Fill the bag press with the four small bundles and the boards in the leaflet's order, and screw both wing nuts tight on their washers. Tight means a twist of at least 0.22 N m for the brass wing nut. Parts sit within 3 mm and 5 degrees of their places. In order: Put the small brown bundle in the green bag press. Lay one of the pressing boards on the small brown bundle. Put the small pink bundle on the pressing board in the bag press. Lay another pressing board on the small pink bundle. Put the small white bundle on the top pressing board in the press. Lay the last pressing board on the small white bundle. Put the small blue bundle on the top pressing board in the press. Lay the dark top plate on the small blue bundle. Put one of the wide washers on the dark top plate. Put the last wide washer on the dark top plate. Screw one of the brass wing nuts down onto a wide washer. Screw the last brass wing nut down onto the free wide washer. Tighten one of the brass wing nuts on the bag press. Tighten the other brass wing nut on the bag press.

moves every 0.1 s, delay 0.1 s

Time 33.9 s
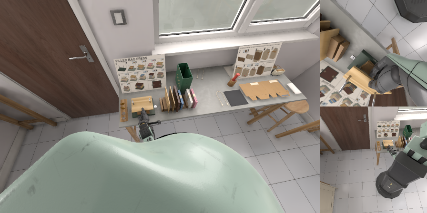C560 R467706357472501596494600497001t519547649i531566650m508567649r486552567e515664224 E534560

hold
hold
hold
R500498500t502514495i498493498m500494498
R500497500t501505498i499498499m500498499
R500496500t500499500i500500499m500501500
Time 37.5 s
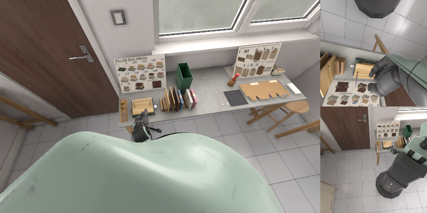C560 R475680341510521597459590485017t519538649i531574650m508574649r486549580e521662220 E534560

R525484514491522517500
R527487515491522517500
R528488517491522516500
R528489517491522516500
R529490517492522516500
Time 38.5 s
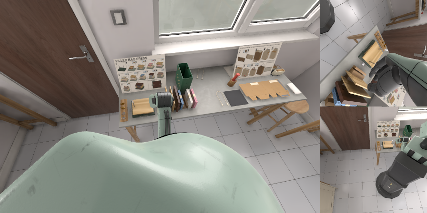C560 R507668356547570554413545519017t519538649i531574650m508574649r486549580e508664256 E534560

R533496518492522516500
R533498518492522516500
R533501518493521517500
R534504518494521517500
R535507518493521516500
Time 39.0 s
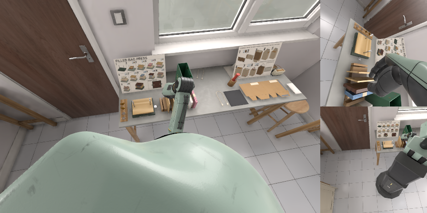C560 R524667364537590524416521550017t519538649i531574650m508574649r486549580e516660274 E534560

R535509517493521517500
R534510517494521517500
R535511517494521517500
R536512516493520517500
R536513517493520517500
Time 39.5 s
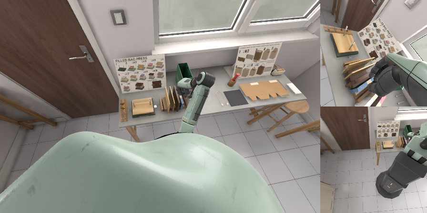C560 R542673373509600500439506579017t519538649i531574650m508574649r486549580e528654284 E534560

R537513517494520518500
R537513517494520518500
R536513516494520517500
R535513515494518516500
R530512512496515513500
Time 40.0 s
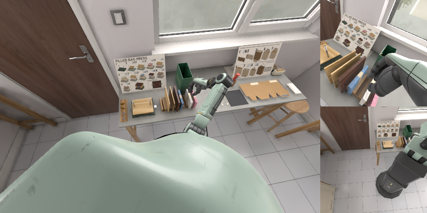C560 R561679382472595489471503596017t519538649i531574650m508574649r486549580e543644292 E534560

R523510510497512510500
R512506506498507505500
R503502502500502501500
hold
hold
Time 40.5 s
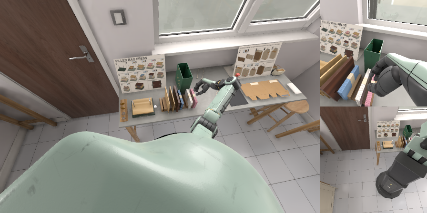C560 R570683387454588489488506599017t519538649i531574650m508574649r486549580e551637296 E534560

R500500500
Rt500494501i500509501m500503501r500500501
Rt499470502i501535499m500520501r499502510
Rt500441494i500555492m500552495r497521542
Rt499436483i498563478m498563485r497572552
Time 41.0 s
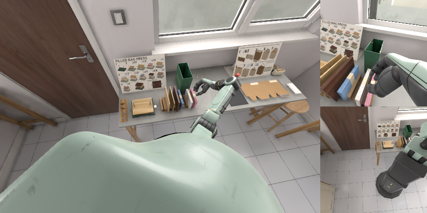C560 R570683387455588490488505599036t519529650i532587651m508580650r486549583e551638296 E534560

Rt499450477i496542480m497556477r497601528
Rt499474482i496520487r500580500
Rt501490491i498510493m499514490r502533491
Rt501496496m500505497r501512493
Rt501498498m500502499
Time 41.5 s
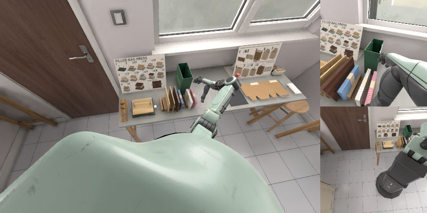C560 R570683387455589490488505599115t518458628i527651629m505654628r484650627e551638296 E534560

Rt500501500i500499501m500500501r500502500
R500505502t500505503i500495504m500495504r500495506
R500512504t500507508i500492508m500492508r500491509
R499518506t500510509i500490509m500490509r500492507
R499522507500500501500t500508507i500497503m500498502r500496503
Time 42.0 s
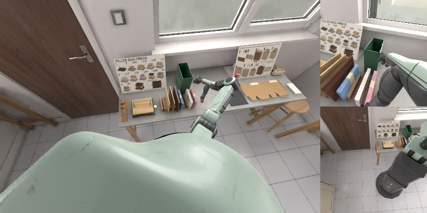C560 R570686387455588490488505599115t519461630i528650631m505651632r484650629e551637296 E534560

R500523507t500507504i500497501m500498500r500496503
R500522505t500498499i500498502m500497502
R500521503t500500499i500496503m500496504r500497502
R500519502t500501500i500497503m500496504
R500515501
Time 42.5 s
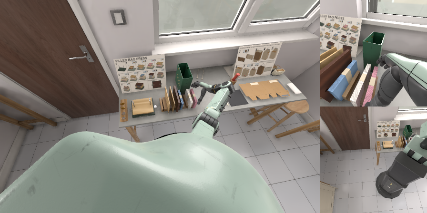C560 R570698390453588489488506599115t519467636i527643637m505644637r484643635e553633300 E534560

R500511501t500501501
R500506501t500501500
Rt500502501i500496502m500498501
Rt500499500i500500501m499500500
Rt500499500i500501500
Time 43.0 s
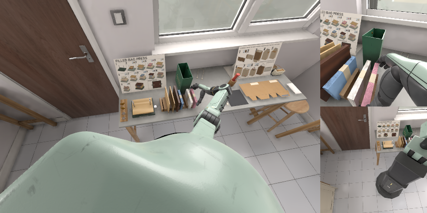C560 R570703391454588490488505599115t519471638i527641639m505641640r484643635e554631301 E534560

Rt500501500i500500501m500500501r500499501
Rt500505503i500495503m500496504r500496503
Rt500508505i500493505m500492506r500493505
Rt500510506i500493504m500494504r500490507
Rt501500500i500499500m500494504r500495503
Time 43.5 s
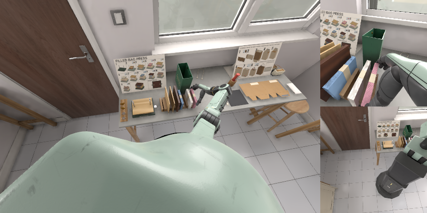C560 R570703391454588490488505599115t519474640i528638642m505636644r484637639e554631301 E534560

Rt500500498i499494502m500499500r500495503
Rt500505500i499491503m500498499r500497502
Rt500511503i499490504m500497499
Rt500512504
Ri500490504m500497501r500498501
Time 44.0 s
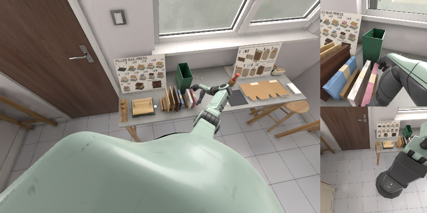C560 R570703391454588490488505599115t520478641i527636643m505631645r484630644e554631301 E534560

R500501500t499507502i500488505
Ri499488505
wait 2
R500499500
R500498500
R500495500
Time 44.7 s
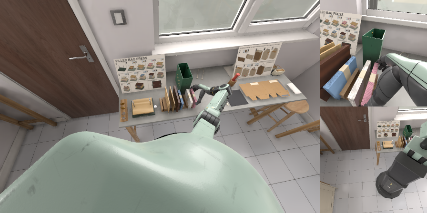C560 R570703391454588490488505599115t520480642i528638642m505629646r484629644e554632301 E534560

R500491500
R500483500
R500475500
R500465500
R499457500t499505501
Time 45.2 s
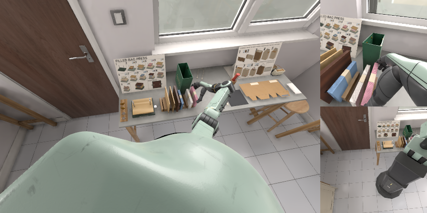C560 R570694391454588490488505599115t520480642i528638642m505629646r484628644e553634299 E534560

R495453500500500499500
R488454499500500498500
R479463497500500496500
R471474496500500494500i499486505
R465481495501499492500
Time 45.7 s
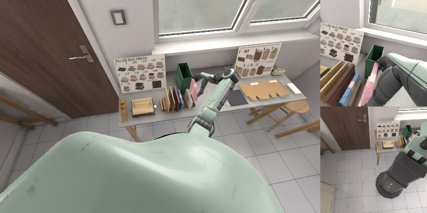C560 R564671390459591491489505599115t519479642i528637642m505629646r484628644e548638297 E534560

R461484495501499491500
R455486494501500490500
R450487493502500488500
R445486492502499486500
R441486492502499485500
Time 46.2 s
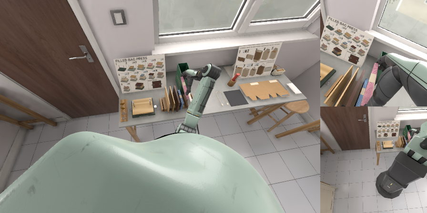C560 R540663386480598495490503599115t519479642i528636643m505629646r484628644e532648292 E534560

R442489492502499484500
R445494492502499484500
R449499493502500484500
R453504493502500483500
R455507493502499482500
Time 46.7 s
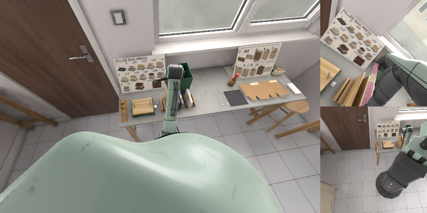C560 R509660382515599500491501600115t519479642i528636643m505629646r484628644e508656285 E534560

R456510493503499481500
R457513493503500481500
R458516493503500480500
R458517493503499480500
R457518493503499479500
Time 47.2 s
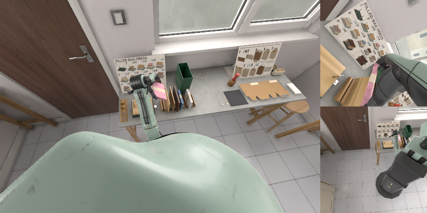C560 R489666378547588505491499600115t519479642i528636643m505629646r484628644e496658277 E534560

R455520493504500477500
R455520492504500477500
R457519493503499479500
R461518494503499481500
R465519494503499484500
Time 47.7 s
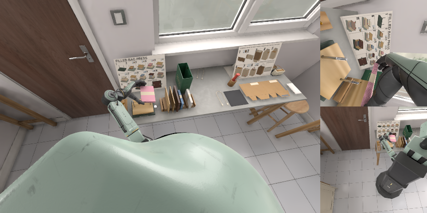C560 R467675375579561511490496599115t520479642i528636643m505629646r484628644e482657273 E534560

R469519494502499487500
R479515496501499493500
R489510498500500498500
R497505499
R500502500
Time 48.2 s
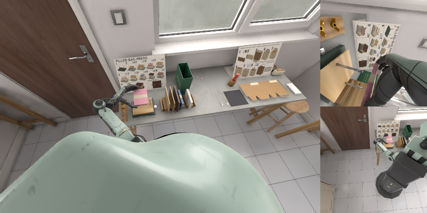C560 R455683372588546513489495599115t520479642i528636643m505629646r484628644e472653275 E534560

hold
hold
hold
R500509500500499501500
R500520499
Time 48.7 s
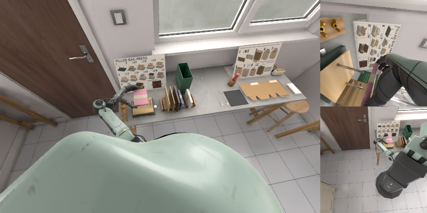C560 R455683372587547513488495599115t520479642i528636643m505629646r484628644e472652275 E534560

R500531499
R499539500501499501500
R499542500
R500541500
R500531500
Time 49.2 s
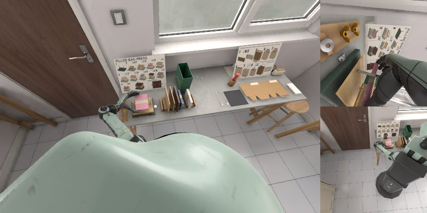C560 R454703372587548514487494599115t520479642i528636643m505629646r484628644e471652276 E534560

R500520500
R500511500
R500505500
R500502500t499504501i499486505
hold
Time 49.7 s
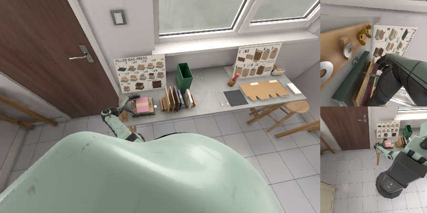C560 R454711372586548514487494599115t520479642i528636643m505629646r484628644e468649279 E534560

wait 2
Rt500502500i500489504m500501500
Rt500501500i500490504m500502500
Rt499500500
Ri499492503
Rt500501500i499493503m500501500
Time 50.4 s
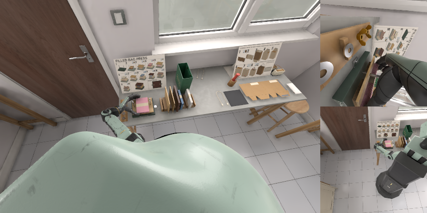C560 R454711372586548514487494599115t519476641i528634644m505630646r484628644e468649279 E534560

Rt498501501i499495502
Rt499500500i500498501
Rt500500499i500499500
Ri500500499m500500499r500501499
Rt500499499i500500499m500501499r500502499
Ri500501500m500502499
